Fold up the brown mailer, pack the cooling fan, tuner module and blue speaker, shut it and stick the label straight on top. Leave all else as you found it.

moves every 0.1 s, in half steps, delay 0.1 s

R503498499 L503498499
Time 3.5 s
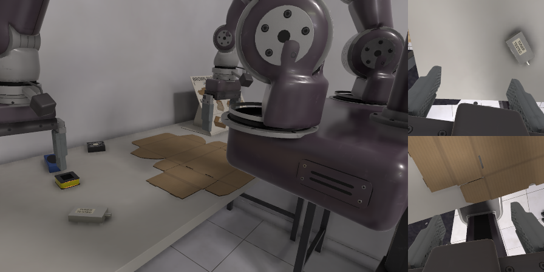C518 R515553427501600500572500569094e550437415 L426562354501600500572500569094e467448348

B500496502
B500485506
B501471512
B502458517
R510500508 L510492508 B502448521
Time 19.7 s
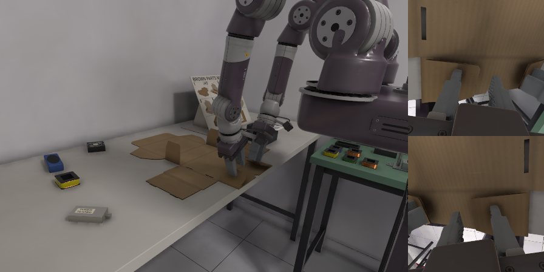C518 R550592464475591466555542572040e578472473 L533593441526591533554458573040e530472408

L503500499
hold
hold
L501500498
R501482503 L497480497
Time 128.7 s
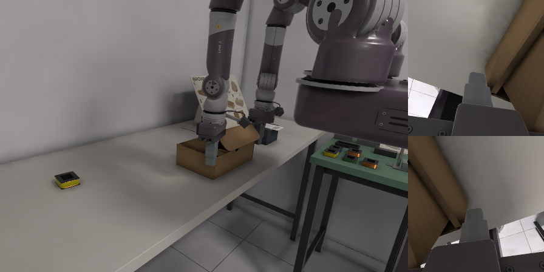C518 R557582487496600496580506560000e566456480 L511583428503600502540498592000e516456418

R495452517485500511500 L477454498517500490500
R502434529483500515500 L473434487518500486500
R515432534482500514500 L471430476518500486500
R518446526485500511500 L476446473513500488500
R511472511 L489474485
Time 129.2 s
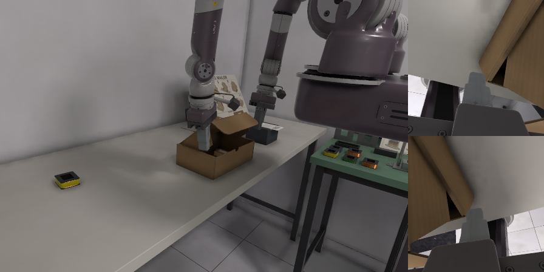C518 R556568493486598483578521558000e574445488 L504569427512598517538479590000e510445405

R504492501
hold
hold
hold
L503496497
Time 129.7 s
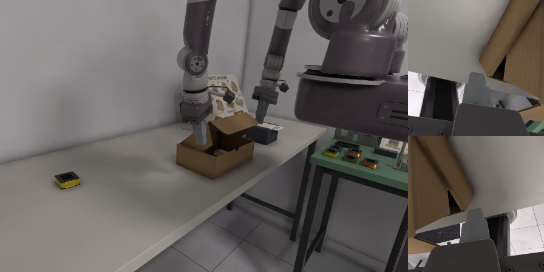C518 R558565495484597480578525557000e578443489 L503566425515597519538476590000e508443402

R503498497 L506496496
L505496498
hold
hold
R504496491499500502500 L499496502503502499500
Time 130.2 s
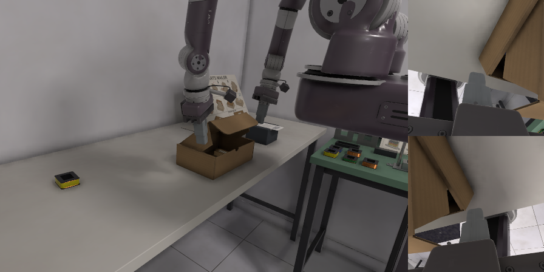C518 R558565495484597480578525557000e578443489 L503566425515597519538476590000e508443401

R522488461498498510500 L485478526508506497500
R538480431499494519500 L469456552513508494500
R537478416499494525500 L462446564515510495500
R524480413499494525500 L464448570517512494500
R493484415499492525500 L483458575517512494500
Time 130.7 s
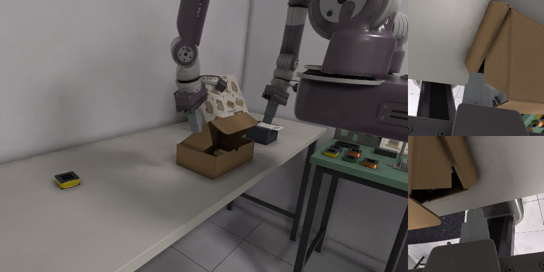C518 R564562483473594478573534559000e584439486 L498559435519595526541468585000e508440401

R463486419499492525500 L503470579517512494500
R443490422496492526500 L523482582517512494500
R434490422496492526500e472516450 L540490584517512494500
R432490422496494526500 L547494587519512495500e518524537
R438488424496494526500e467518453 L549494584520510493500
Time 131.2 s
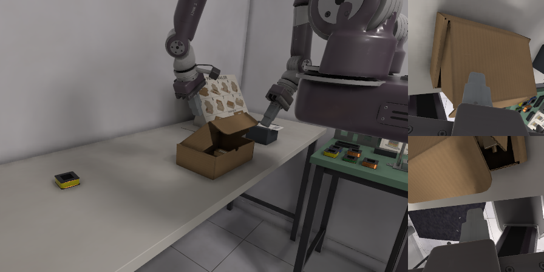C518 R556559464456587476561549563000e582441474 L498552454527590535548456576000e510443407

R461490452 L548496570517508494500e514520536
R487498480499498508500e495508490 L548510547513508494500
L545520516
L546538482
L540538470
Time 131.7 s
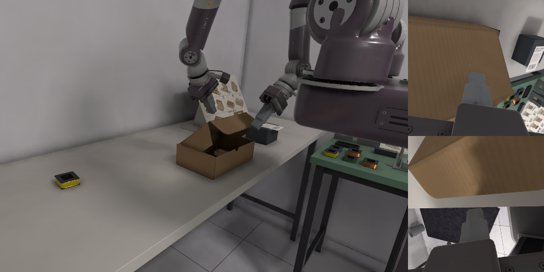C518 R545558452445579473551557564000e578444467 L512554471535583544551444565000e515449414

R498502499 L533542470
R486520507 L518528481
R476538516
R470544522 L501502496
R466540525
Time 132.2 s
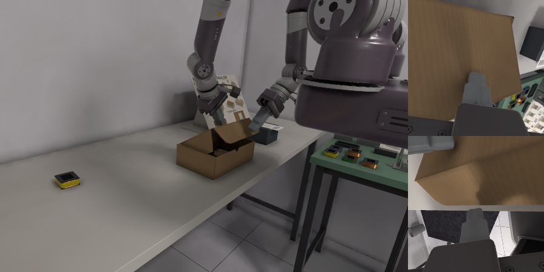C518 R542562454445579473551558564000e575448469 L518562466535582544551443565000e516452415

R461530528
R461518528
R476508518
R491500507
hold
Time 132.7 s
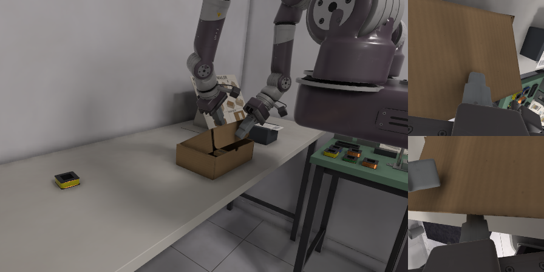C518 R534570461445579472551558564000e570455473 L518562466535583544551444565000e516452415

hold
R498504499500500500500 L504506495
R498508499 L505512493
R498510499 L505514493
R498510499 L505514493
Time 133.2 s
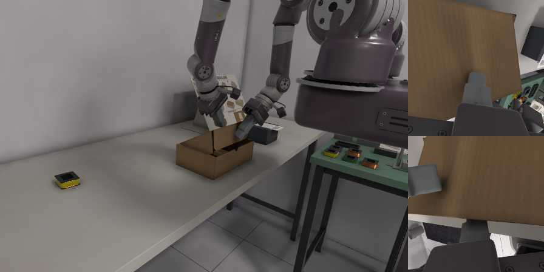C518 R533571461445579472551558564000e569456473 L519563466535583544551444565000e516453416

R501508498 L506514491
R504506495 L506514491
R507504494 L505514493
R512502492 L507516494
R539488488 L507524492
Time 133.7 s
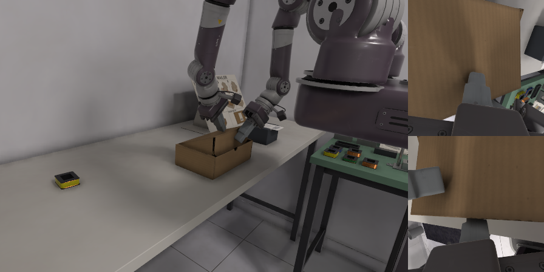C518 R534573461445579472551558564000e569459473 L519567465535582545551443565000e515455416

R569472489 L507534492
R577458511 L507536492
R571448537 L507534494
R563442553 L504532495
R561442558500498500536 L501530496
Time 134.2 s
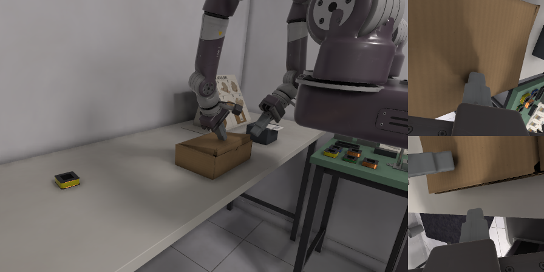C518 R547567462445579473551558564000e581451478 L521574463535582545551443564000e514462418

R558444561 L501518496
R556446565 L497502497
R554446571499500497500 L484472492
R549450567 L464448488
R530470540 L442446484
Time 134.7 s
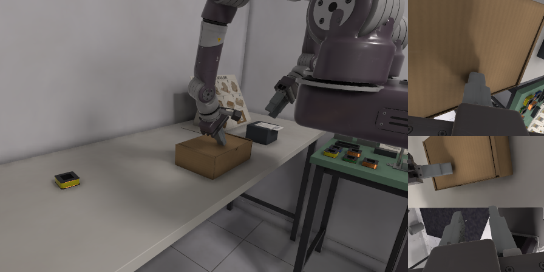C518 R564550481445579473550558564036e600437484 L520577463535582544551443565000e513464418

R511490511 L427458482
L420466484
L424470485
L453480488
L485490494
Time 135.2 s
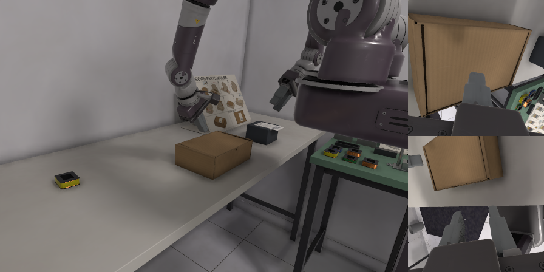C518 R568547486445579473551558564036e603434485 L502566459535582544551443565000e505457410

hold
L503498499
R501498498
hold
R499498497 L499500497
R498498499 L497500497
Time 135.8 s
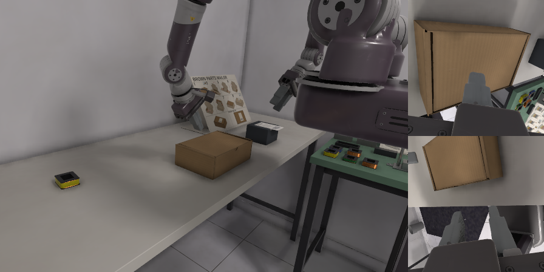C518 R568547486445579473551558564036e603434485 L500565459535583544551444565000e504457409

R498498499
hold
hold
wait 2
R502500501503496503500
R502502507507492509500
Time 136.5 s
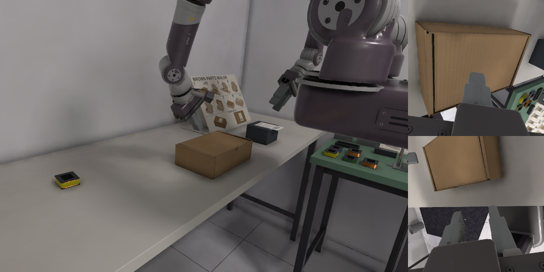C518 R568547486445579472551558564036e603434485 L499565459535583544551444565000e504457409

R503504514512486513500
R505506519517482517500
R508508524521478523500
R510510530528476528500
R513514533535474531500
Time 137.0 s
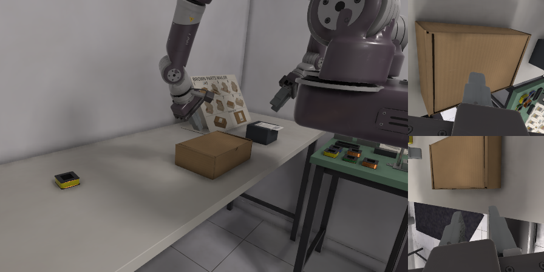C518 R568548490440575473536555575036e607439489 L499565459535582544551443565000e504457409

R516514541543474534500
R521516545550472537500
R525516544556474537500
R531518547563476536500
R535518548570478534500
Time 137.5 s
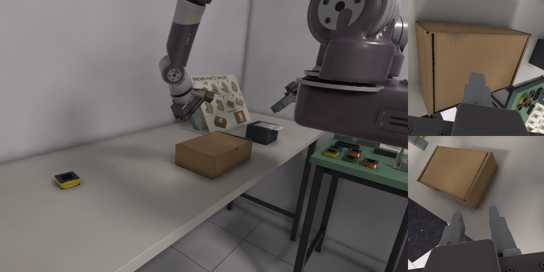C518 R573552501424563482500528596036e618451495 L499565459535583544551443565000e504457409

R539520548574482531500
R544520545578486526500
R548520542582490521500
R550518537581494517500
R551516533579498512500
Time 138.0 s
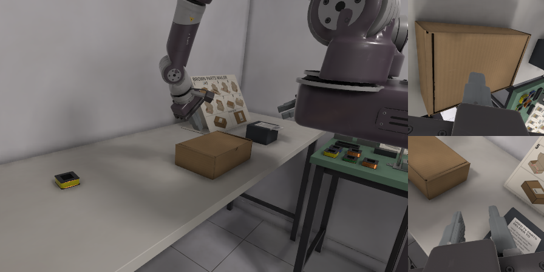C518 R583558514410544502483461590036e632467496 L499565459535583544551444565000e504457409

R551516529575500506500
R547516523570504502500
R543514517562506501500
R540510514555506498500
R532508511545506496500
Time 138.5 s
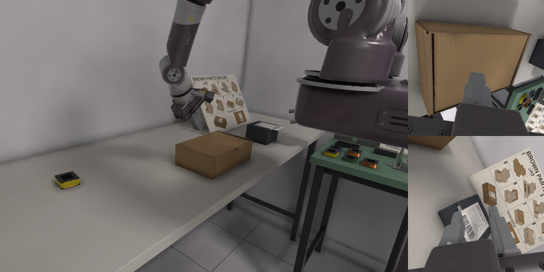C518 R596563522408528526485412544036e644481492 L499565459535583544551444565000e504457409

R525506508534506496500
R518504503525504497500
R509502499513502499500
R503500497504502500500
R501498498
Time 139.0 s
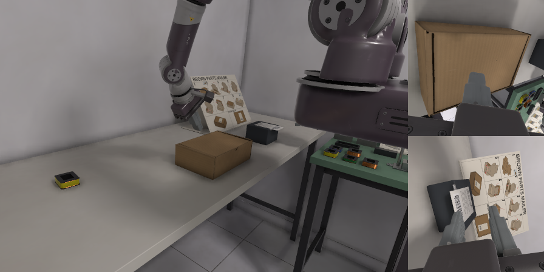C518 R604565525409520537484402513036e648487489 L499565459535583544551444565000e504457409

hold
hold
R483526510
R465554523
R457562528501502498500
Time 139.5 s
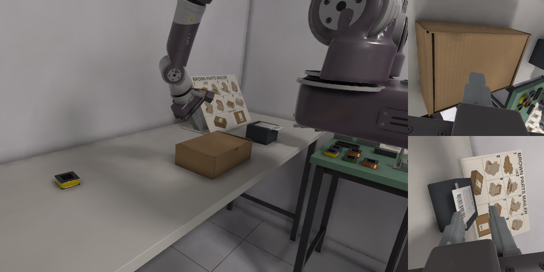C518 R601569527410520538484402513036e647489490 L499565458535583544551443565000e504457409

R456552530
R459532527 L499498497
R464512525
R479502515
R492498503
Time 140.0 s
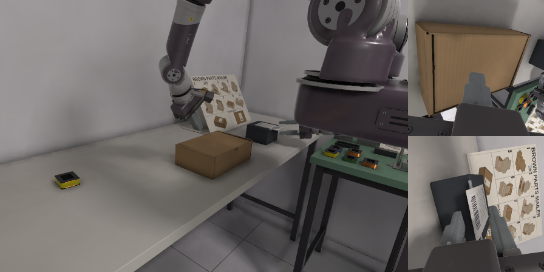C518 R591579535410520538483402513036e638501494 L499565459535583544551444565000e504457409

hold
R501498498500500500464
hold
hold
hold
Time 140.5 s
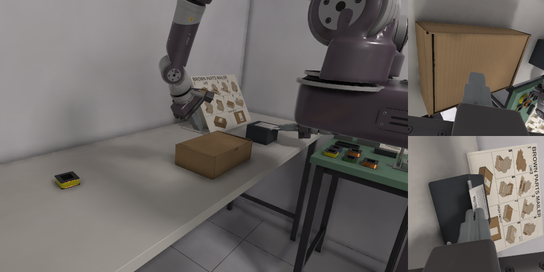C518 R591579535410520538483402513001e637501495 L499565459535583544551444565000e504457409

hold
hold
R517494485
R533488472
R554474455
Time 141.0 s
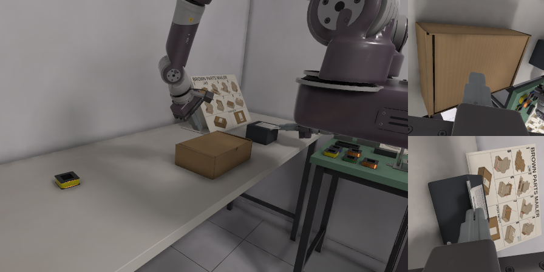C518 R591578535410520539484402512000e637501494 L499565459535583544551444565000e504457409

R564462448501500503500
R563458443
R549460442501498503500
R501470449
R451480455501496503500
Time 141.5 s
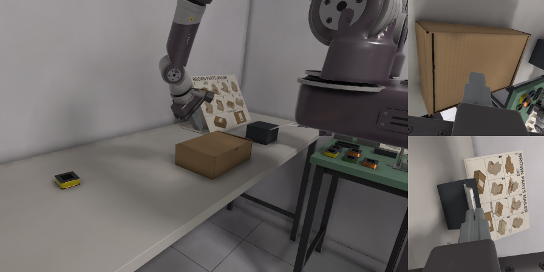C518 R606569520410519539485402512000e651492487 L499565459535583544551443565000e504457409

R417486461503496503500
R403490462503498503500
R400492460
R400490460501500503500
R401490461503498503500
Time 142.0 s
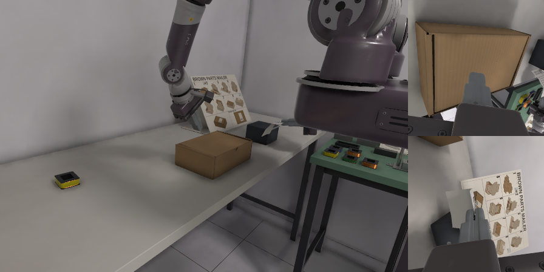C518 R583567511409517538486402510000e638489489 L499565459535583544551444565000e504457409

R401492461503498503500
R401492463
R399490462503500503500
R400490460
R401490461503500503500
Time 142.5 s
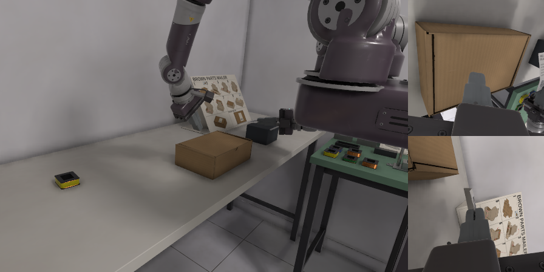C518 R556565502408514538488401508000e611489491 L499565459535583544551444565000e504457409

R401490461
R405492458503498503500
R417492448502498505500
R432496437
R457500419501500503500
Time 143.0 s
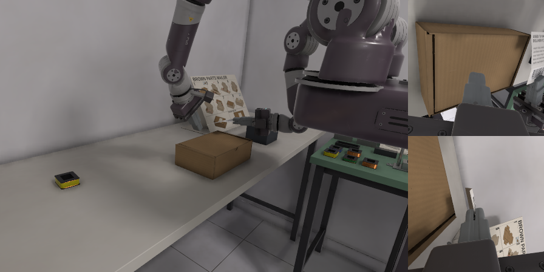C518 R531563491408511537491401507000e580489480 L499565459535583544551444565000e504457409

R478504403503500503500
R490508395e450522388
R494508401501498503500e471516377
R500502435e490508416
hold
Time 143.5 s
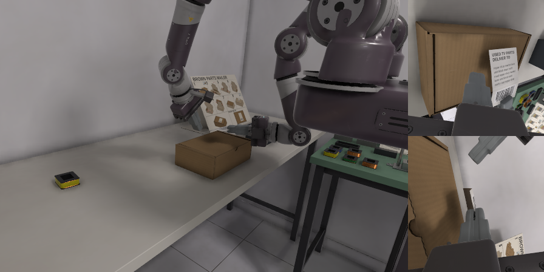C518 R525565466407509536492400505000e565494453 L499565458535582544551443565000e504457409

R501498498
hold
R500502500 L505500504
R501516498499500497500 L519510527502498501500
R503532497498500495500 L534520554
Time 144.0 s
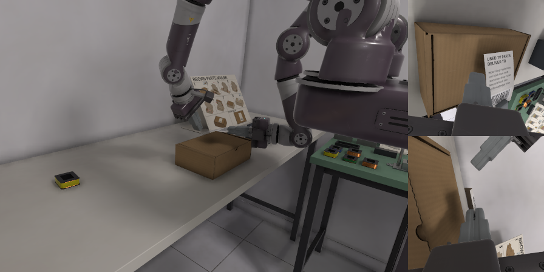C518 R525566465407509536493400506000e565494449 L499565459535582544551443565000e504457409

R503542499498500495500 L542528568501496498500
R502540501495500496500 L543530566
R502524501497500497500 L535532548502496501500
L523532528
R501498496 L513532511
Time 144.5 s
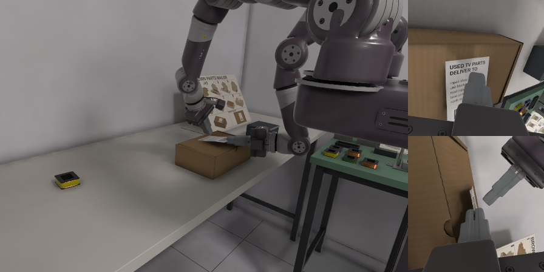C518 R525575466408513536489401508000e565500449 L509574475534582546549443566000e511466419

L506528502
L500516500
R501498498500500500513 L501506498
R503494499
R504490501
